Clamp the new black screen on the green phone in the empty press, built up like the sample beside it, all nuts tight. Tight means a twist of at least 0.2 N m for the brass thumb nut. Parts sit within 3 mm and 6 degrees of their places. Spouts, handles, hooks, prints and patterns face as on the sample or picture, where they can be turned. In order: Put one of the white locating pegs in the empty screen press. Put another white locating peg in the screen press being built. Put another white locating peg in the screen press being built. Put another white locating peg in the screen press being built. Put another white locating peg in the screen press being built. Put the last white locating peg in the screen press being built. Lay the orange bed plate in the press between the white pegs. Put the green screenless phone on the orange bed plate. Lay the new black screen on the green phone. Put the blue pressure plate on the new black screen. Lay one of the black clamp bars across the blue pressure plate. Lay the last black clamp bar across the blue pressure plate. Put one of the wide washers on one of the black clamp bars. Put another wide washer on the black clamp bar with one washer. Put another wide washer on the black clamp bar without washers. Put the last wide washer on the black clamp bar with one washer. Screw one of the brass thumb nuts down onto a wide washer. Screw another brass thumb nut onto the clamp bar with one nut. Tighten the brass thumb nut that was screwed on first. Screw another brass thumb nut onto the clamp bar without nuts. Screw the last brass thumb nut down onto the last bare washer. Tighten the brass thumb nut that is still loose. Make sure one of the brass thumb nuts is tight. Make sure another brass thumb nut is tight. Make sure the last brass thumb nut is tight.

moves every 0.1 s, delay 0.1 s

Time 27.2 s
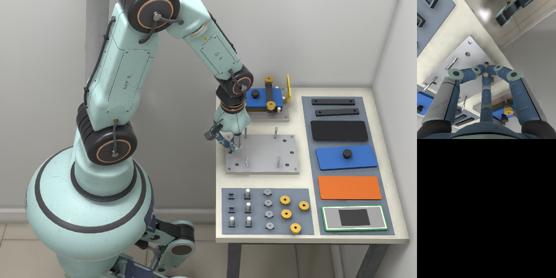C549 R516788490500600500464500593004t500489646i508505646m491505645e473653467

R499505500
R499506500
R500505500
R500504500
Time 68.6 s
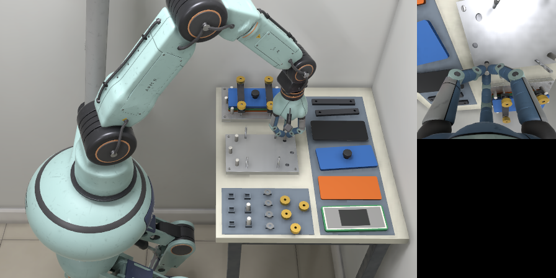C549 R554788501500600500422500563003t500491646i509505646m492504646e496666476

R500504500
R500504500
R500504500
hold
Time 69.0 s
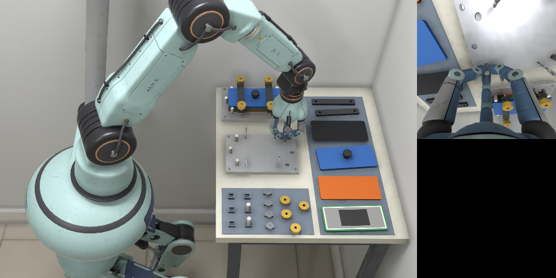C549 R554791501500600500422500563003t500491646i509505646m492504646e497667476

hold
hold
R500503500
R500505500
R500506500
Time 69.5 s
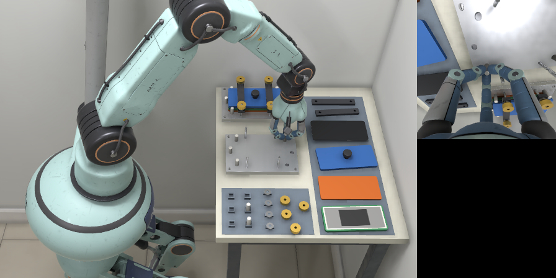C549 R554791501501600500422500563003t500491646i509505646m492504646e497667476

R500507500
R500509500
R500509499
R500508499
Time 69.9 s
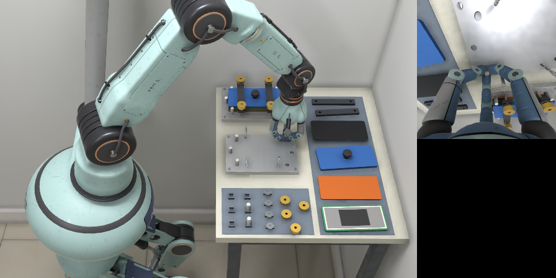C549 R554793501501600500422500563003t500491646i509505646m493504646e498668476

hold
R500506500
R500504500
R500503500
R500501500
R500500500
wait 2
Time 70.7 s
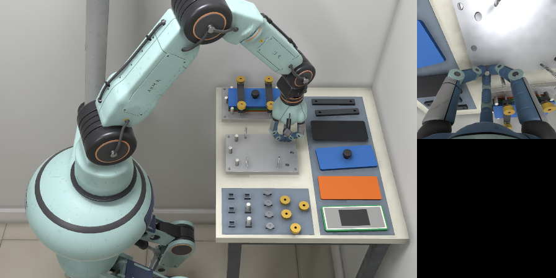C549 R554793501500600500422500563003t500491646i509505646m492504646e498668476

Rt500511494i485491491m515491491
R500500500t500501500i499500500m501500500
Rt500498500i502501500m498501500
Rt500496499i503502499m497502499
Rt500494499i505503499m495503499
Rt500494500i505503500m494504500
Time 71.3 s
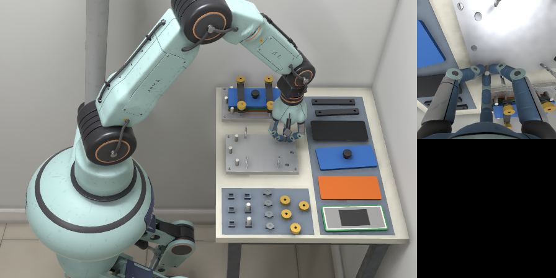C549 R554793501500600500422500563009t500488646i512507646m490506646e498667476

Rt500496501i503501501m496503501
Rm498501501
R500499500i500500501
hold
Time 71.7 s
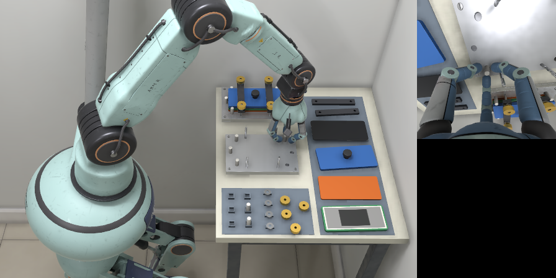C549 R554793501500600500422500563020t500482646i516509646m485509646e498667476

R500494500
R499486500
R496479494
R491476483
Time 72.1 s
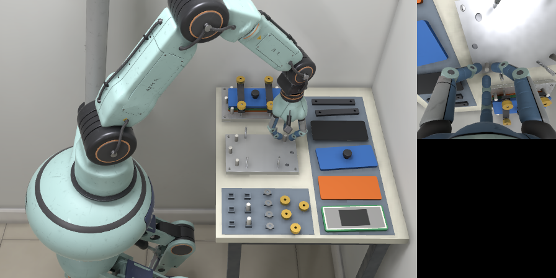C549 R554788500501600500422500563020t500482646i516509647m485509647e496666476

R486478471500501500500
R480485461
R477492455500502501500
R476497453500503501500
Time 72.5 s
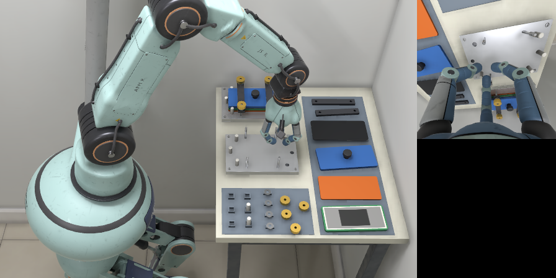C549 R547780487501600500423500564020t500482646i516509647m485509647e487659469

R476500452499503500500
R476500452499502500500
R476501452499502501500
R476502452499503501500
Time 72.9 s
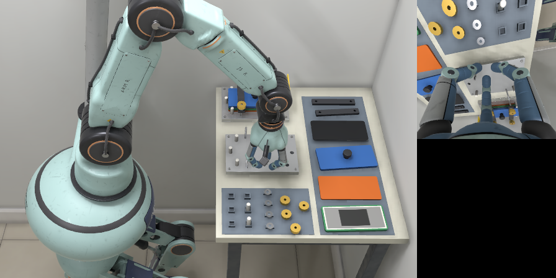C549 R537780466501600501425500567020t500482646i516509647m485509647e477654463

R478504455
R480507460499501500500
R485511470499501500500
R493513484
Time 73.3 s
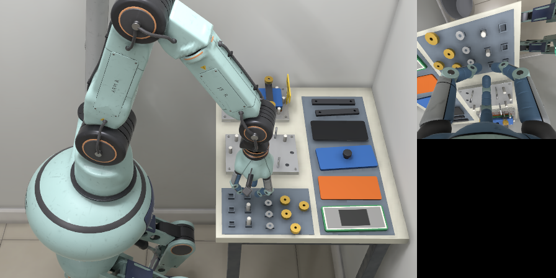C549 R528782449501600500427500569020t500482646i516509647m485509647e472652459

R498511494
R500506498
hold
hold
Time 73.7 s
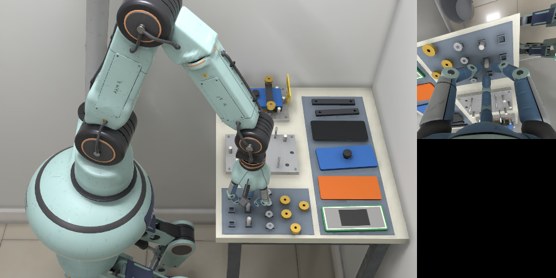C549 R526786444500600500428500569020t500482646i516509647m485509647e475653458

hold
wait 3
R500507500
R500514500
R500515500
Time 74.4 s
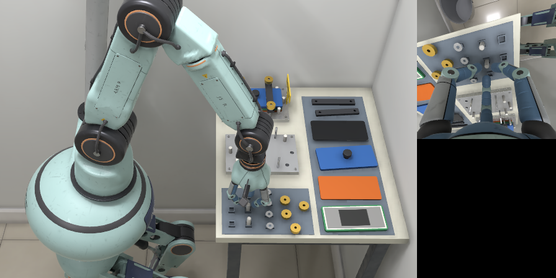C549 R526787444500600500428501569020t500482646i516509647m485509647e476654458

R500512500
R500507500
hold
hold
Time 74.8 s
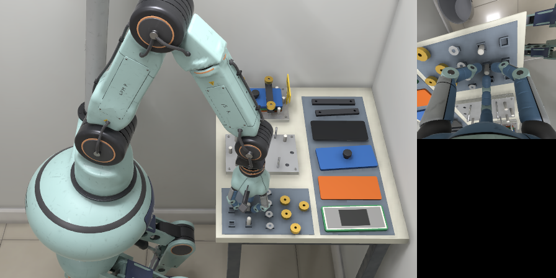C549 R526792444500600500428500569020t500482646i516509647m485509647e481656457

hold
Rt500504500i495497500m504498500
hold
Rt500504500i495497500m504497500
Rt500504500i495497500m505497500
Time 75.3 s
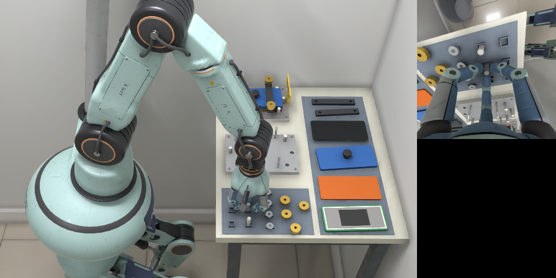C549 R526792444500600500428501569014t500485646i513507647m487508647e481656457

Rt500504500i495497500m505497500
Rt500504500i495497499m505497499
Rt500504497i492496495m507496495
Rt500513492i481490487m518490487
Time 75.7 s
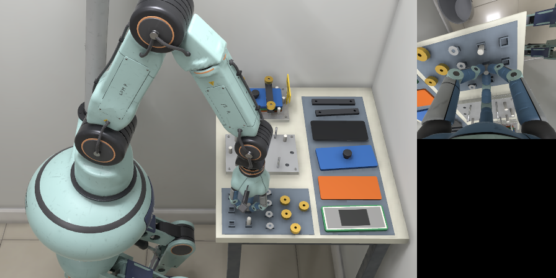C549 R526792444500600500428501569007t500488647i510505648m490506648e481656457

Rt500521486i473484477m527485478
Rt500522486i472484476m528484477
hold
hold
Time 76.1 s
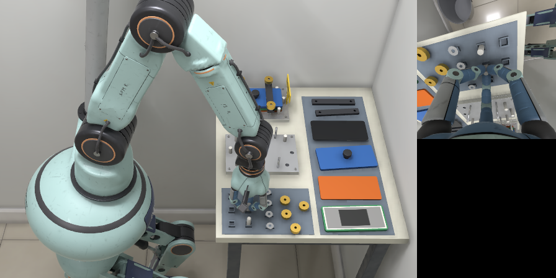C549 R526792444500600500428500569004t500489645i508504646m491505646e481656457

R500491500
R501480501
R504469506
R508465513
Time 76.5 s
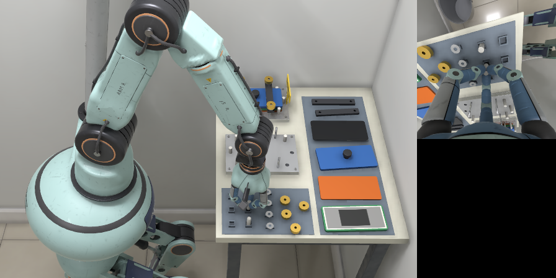C549 R526788444501600500428501569003t500489645i508504646m491505646e477654457

R517472524
R525483535
R529493541
R531498543
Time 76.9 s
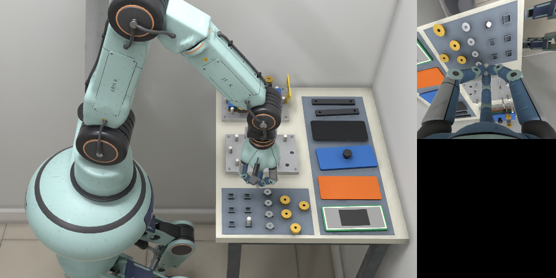C549 R533776454500600499428501569003t500489645i508504646m491505646e471652460

R532500545
R531500544
R531502544
R530505542
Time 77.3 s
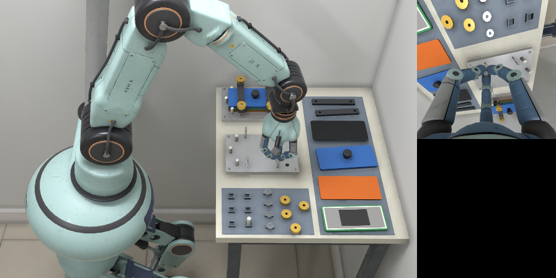C549 R547776473500600499428501569003t500489645i507504646m491505646e481656464

R525516534
R518525525
R510526513
R503522504
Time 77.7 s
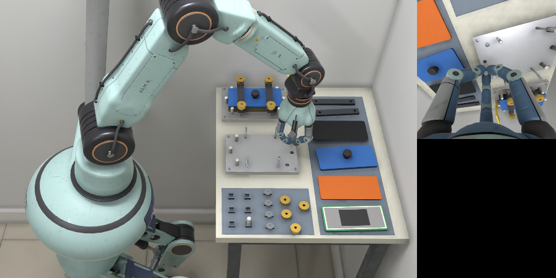C549 R557782489500600499428501569003t500489645i507504646m491505646e493663470

R500513501i473483477
R500504500
hold
hold
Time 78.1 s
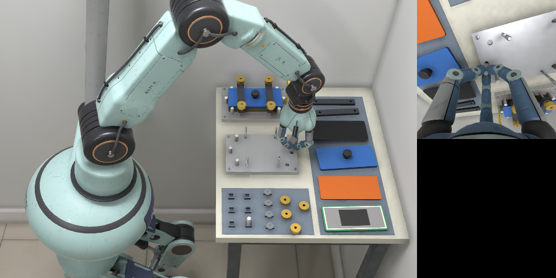C549 R558788490500600500428501569003t500489645i508504646m491504646e497666472

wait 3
R500502500
R499505500
R499505500
R500504500
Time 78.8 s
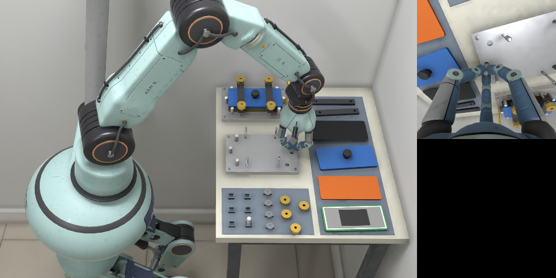C549 R558789490500600500428501569003t500489645i508504646m491504646e497666472

R501504500
R500504500
hold
hold
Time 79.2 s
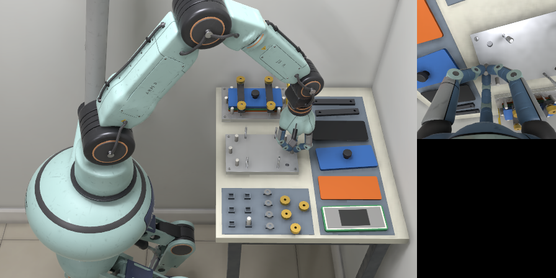C549 R558791490500600500428501569003t500489645i508504646m491504646e498667472

hold
R500502500
R501505500
R501506500
R501507500
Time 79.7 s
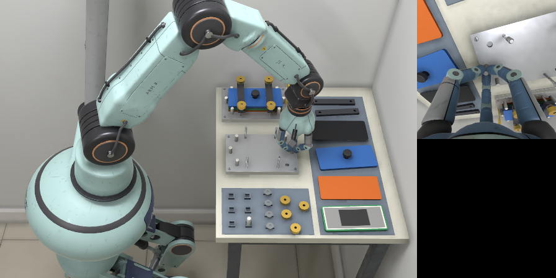C549 R558791490501600500428501569003t500489645i508504646m492504646e499667472

R500508500
R500508500
R501508500
hold
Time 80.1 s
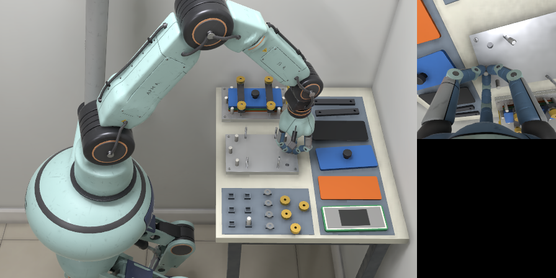C549 R558793490501600500428501569003t500490645i508504646m492505645e499668472

R501506500
R500504500
R500502500
R501501500
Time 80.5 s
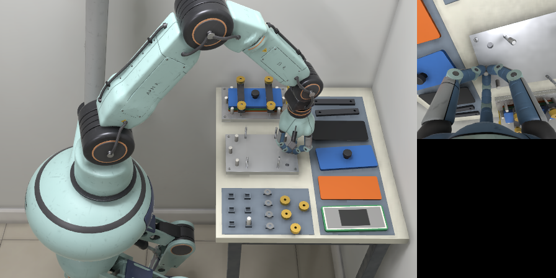C549 R558793490501600500428501569003t500490645i508504646m492505645e499668472

R501500500
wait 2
Rt500511494i485491490m515491490
R500500500t500499500i499500500m501500500
Rt500498500i502501500m498501500
R500500500t500496500i503502500m497502500
Ri503502499m497502499
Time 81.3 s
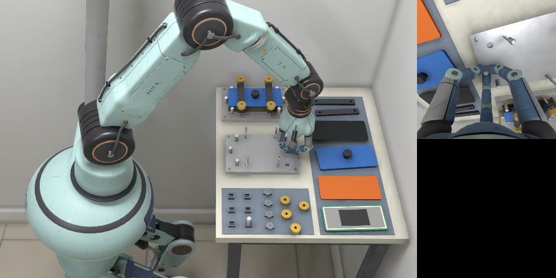C549 R558792490500600500428501569007t500487646i509505647m490506646e499668472

Rt500497500
Rt500499500i504502500m497502500
Rt500499501
Rt500499501m498501501
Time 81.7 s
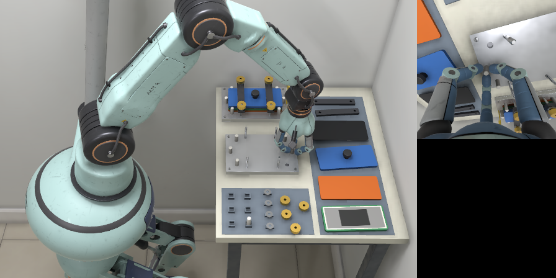C549 R558792490500600500428501569014t500484645i512507646m487507645e499668472

R500499500t500498501
R500494500
R500485500
R496478494i501501500m499500500
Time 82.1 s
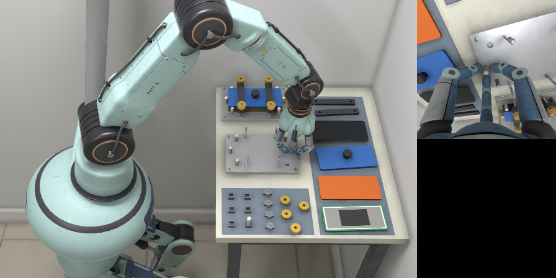C549 R558791490500600500428501569019t500482647i515508646m485509646e499667472

R490474484
R484476472500501500500
R478483461500502500500
R474491455500502501500
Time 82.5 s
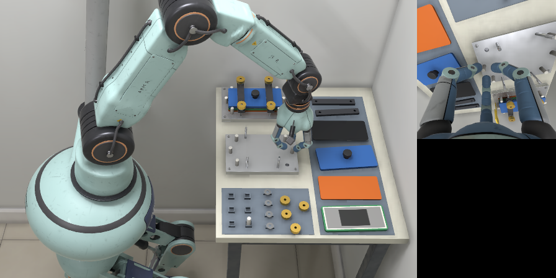C549 R554781483501600500428501569020t500482647i516509646m484509646e490661468

R473496453500502501500
R473499453500503500500
R472500453499503500500
R473501453499503501500
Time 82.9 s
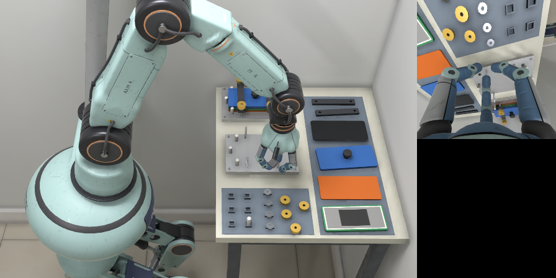C549 R544779466501600501430500571020t500482647i516509646m484509646e479655462

R473502453
R475505455499502500500
R477509459
R483513469499501501500
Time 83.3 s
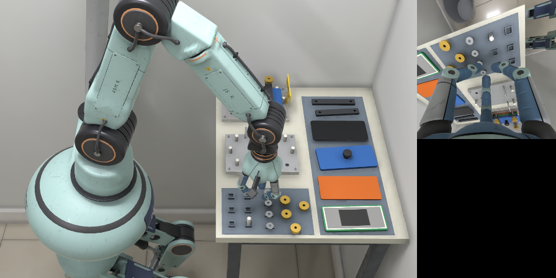C549 R531780443501600501433500575020t500482647i516509646m484509646e473653458

R491516483
R497514494
R499507498
hold
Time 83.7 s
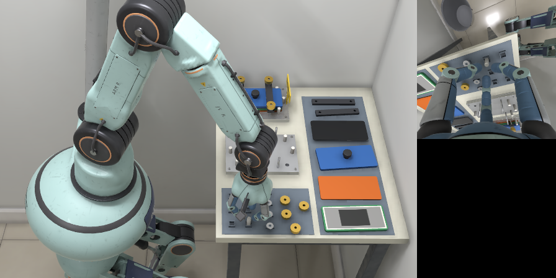C549 R526785434500600500434500575020t500482647i516509646m484509646e476654455

R500500500
hold
hold
R500508500
R500515500
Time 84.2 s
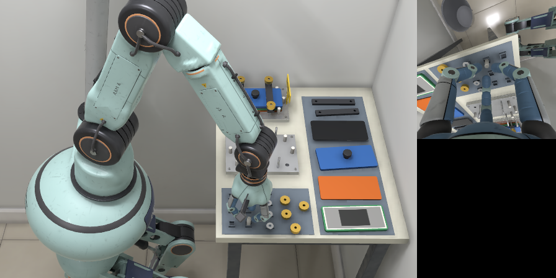C549 R526786434500600500434500575020t500482647i516509646m484509646e477654455

R500515500
R500512500
R499507500
hold
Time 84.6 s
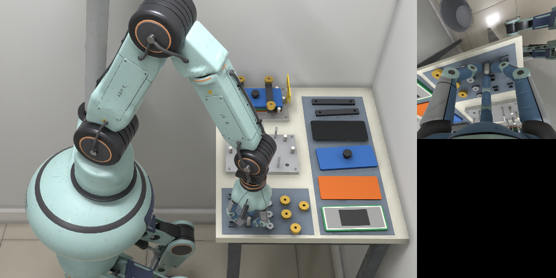C549 R526792434500600500434500575020t500482647i516509646m484509646e482656453

hold
hold
Rt500505500i497498500m504498500
hold
Rt500505500i496498500m504498500
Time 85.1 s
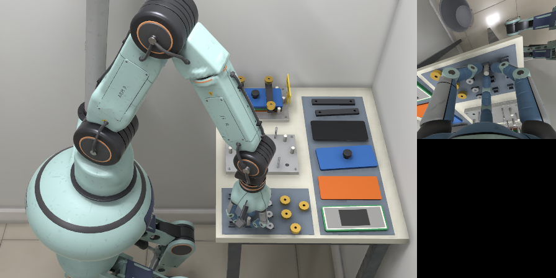C549 R526792434500600500434500575019t500483647i515509646m485508646e482657453

Rt500505500i496498500m504498500
Rt500505500i496498500m504498500
Rt500505500i496498500m504498500
Rt500504498i495497497m506497497
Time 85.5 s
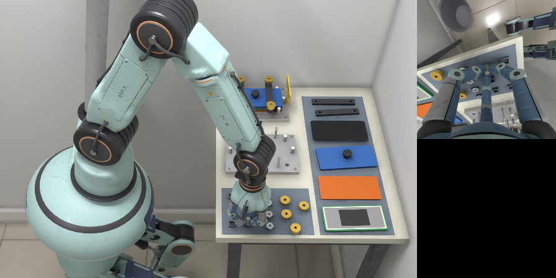C549 R526792434500600500434500575008t500490647i511507647m489506647e482657453

Rt500513492i484490489m517490488
Rt500521486i475485480m526485479
Rt500523484i472484477m528484476
Rt500522485m527484477
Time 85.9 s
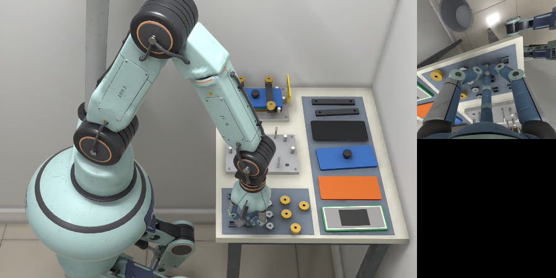C549 R526792434500600500434500575004t500492646i510506646m491505646e482657453

Rt500521486
hold
hold
R500491501
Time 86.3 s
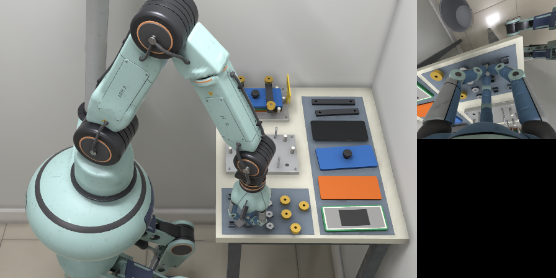C549 R526792434500600500434500575003t500492645i510506646m491505646e482657453

R501480502
R503469506
R507463512500501500500
R514469523500504500500
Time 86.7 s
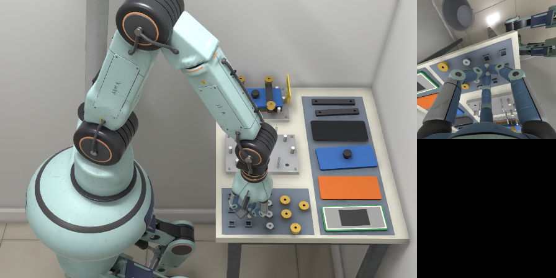C549 R526785435500600500434500575003t500492645i510505645m491505646e476654456

R521480534501508500500
R527490541501515500500
R529497544500522500500
R529500546500527500500
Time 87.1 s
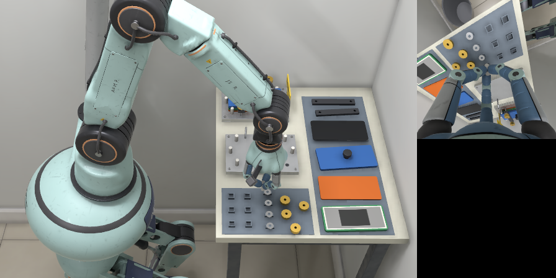C549 R536775451500600499448501585003t500492645i510505645m491505646e472652459

R528501546501528500500
R528503545501524500500
R527508543501518500500i472485478m528485477
R522519534501511499500
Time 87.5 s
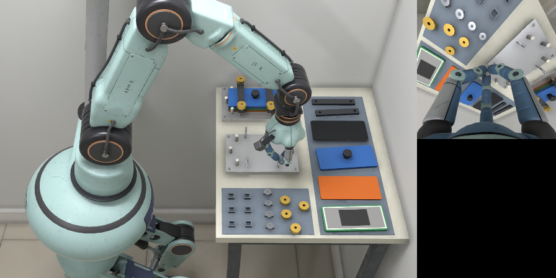C549 R547775468500600499479501598003t500492645i510505645m491505646e481656463

R515528523
R508528512
R503523504
R500513500
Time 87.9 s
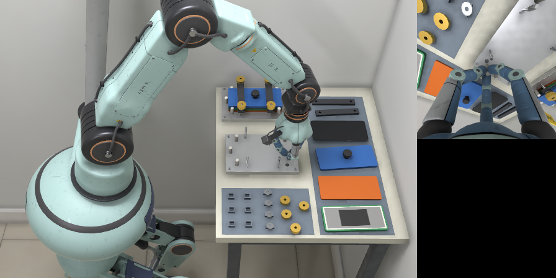C549 R554785479500600499489501599003t500492645i510506646m491505646e492662467

hold
hold
hold
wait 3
R500502500
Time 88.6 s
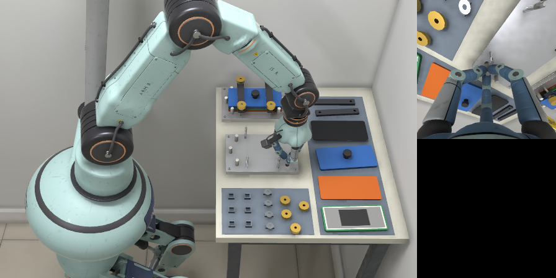C549 R554788479500600500489500599003t500492645i510506646m491505646e494663467

R499503499
R499504499
R500504500
R500504500
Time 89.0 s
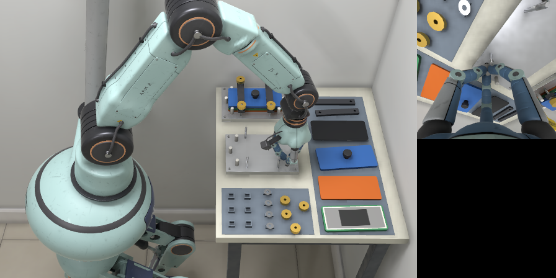C549 R554789479501600500489500599003t500492645i510506646m491505646e494663467

R500503500
R500502500
hold
hold
R500503500t500520487i471486478m528485478
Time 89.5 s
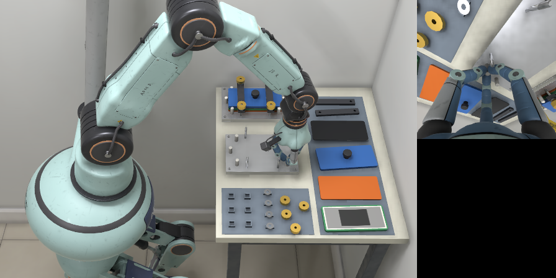C549 R554790479501600500489500599003t500493645i510506645m491505646e495664467

R500506500
R500508500
R501509499
R501509499
R500509500
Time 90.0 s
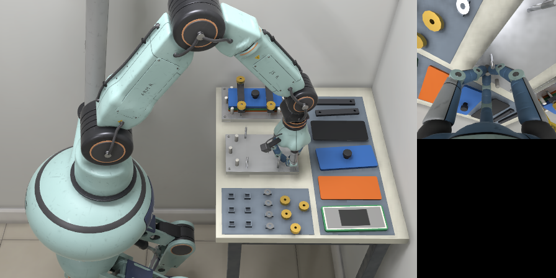C549 R554792479501600500489500599003t500493645i509506645m491505646e496665468

R500507500
R500507500
R500506500
R500504500t500521486i474484479m527484478
R500502500
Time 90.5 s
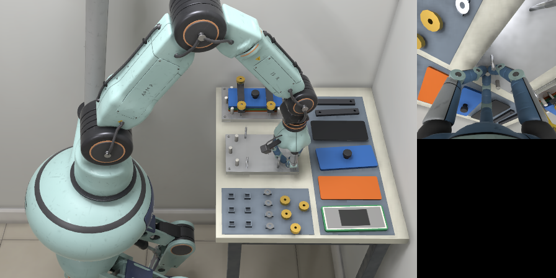C549 R554793479501600500489500599003t500493645i509506645m491505646e497665468

R500500500
R500500500
R500500500
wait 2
Rt500511494i485492491m515491491
R500499500t500501500i499500500m501500500
Rt500498500i502501500m498501500
